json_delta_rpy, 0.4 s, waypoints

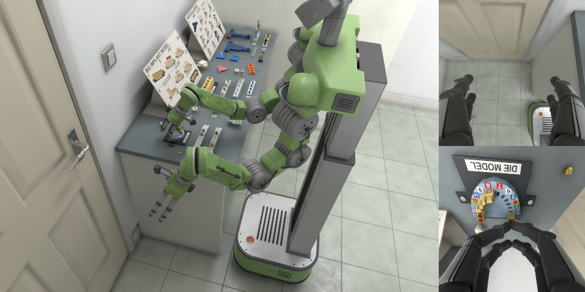R 622 29 62, 50 4 -87, -9 100 0, 0, tips 18 -7 146, 18 6 145, -18 7 147, -18 -8 147. L 443 460 180, 46 0 -89, 0 -100 0, 126, tips 18 74 147, 18 -74 147, -18 -74 147, -18 74 147. Base. Camera 134 1037 1085, 16 -68 -71, -97 -26 3

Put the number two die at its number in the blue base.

{"right": {"position": {"x": -16.1, "y": 1.3, "z": 14.0}, "rotation": {"roll": -0.1, "pitch": 0.1, "yaw": 6.9}, "grip": 0.13, "thumb": {"thumb_x": 0.0, "thumb_y": -9.6, "thumb_z": 0.8}, "index": {"index_x": 0.0, "index_y": 9.6, "index_z": 1.1}, "middle": {"middle_x": 0.0, "middle_y": 9.2, "middle_z": 0.0}, "ring": {"ring_x": 0.0, "ring_y": -9.3, "ring_z": 0.0}}, "left": {"position": {"x": -0.2, "y": 0.0, "z": 0.2}}, "base": {"forward": 0.1, "left": 0.1, "turn_left": 0.0}}
